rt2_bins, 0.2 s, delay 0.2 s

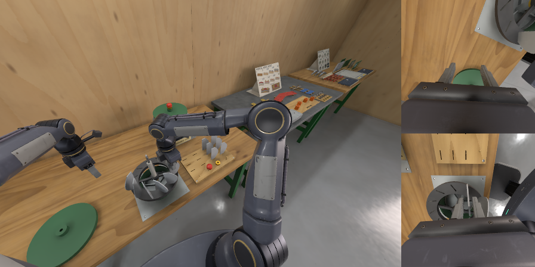R 427 -32 172, 2 -1 -100, -94 -34 -2, 20. L 513 284 176, 0 -1 -100, -86 -51 1, 60. Base. Camera 52 -29 672, 70 -26 -66, -35 -94 0

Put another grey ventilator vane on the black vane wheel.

0 137 102 128 128 128 127 208 128 128 128 128 128 128 116 128 128 128
